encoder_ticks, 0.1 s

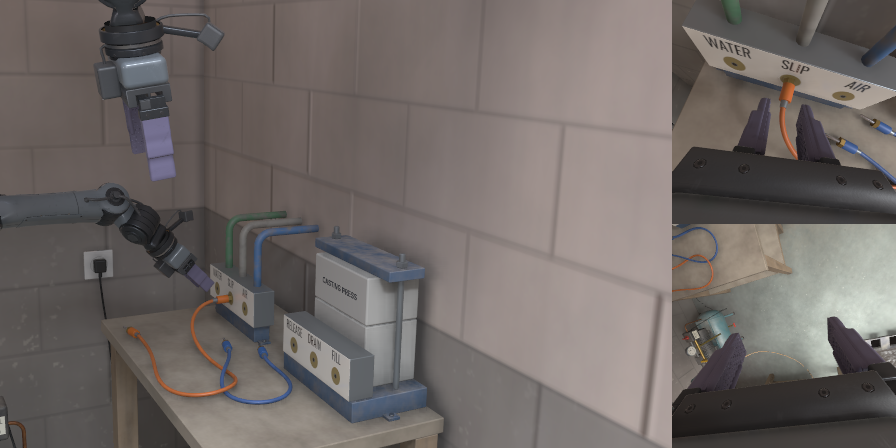R joints 142 25 -97 111 -71 43 -13, 379 -20 517, 10 22 -97, 35 -92 -17, 94. L joints -31 53 45 77 -43 -19 -117, 363 809 118, 60 37 -71, 53 -85 0, 32. Torso joints 505. Base. Camera 524 -992 648, 8 97 -21, 100 -7 3
3662,2333,947,3306,1242,2541,1895,94,1699,2651,2562,2924,1563,1828,721,32,505,0,0,2048

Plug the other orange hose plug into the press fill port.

3663,2333,947,3306,1241,2540,1895,94,1681,2608,2584,3008,1584,1713,795,32,504,0,0,2048
